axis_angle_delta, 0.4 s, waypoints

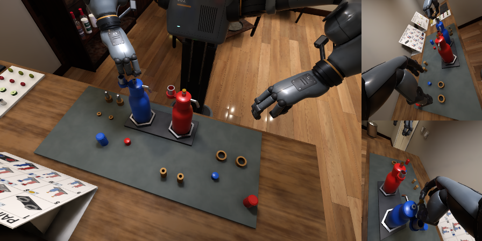R 514 -122 291, 2 2 -100, 71 70 3, 1, tips 16 33 107, 25 57 109, 6 45 65, -13 42 58. L 539 318 308, 0 0 -100, -51 86 0, 69, tips 17 -4 124, 27 -89 125, 6 -89 125, -13 -41 66. Base. Camera 910 147 704, -54 -13 -83, -28 96 4

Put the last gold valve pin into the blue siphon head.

right position: -0.2 0.1 -1.5; rotation: 0.61 0.77 0.19 0.1; gripper: 0.0; thumb: 0.2 0.3 -0.1; index: 0.0 -0.4 -0.2; middle: 0.0 0.0 0.0; ring: 0.0 0.0 0.0
left position: 0.0 0.0 0.0; thumb: 0.0 0.1 0.0; index: 0.0 0.0 0.0; middle: 0.0 0.0 0.0; ring: 0.0 0.0 0.0
base: 0.0 0.0 0.0
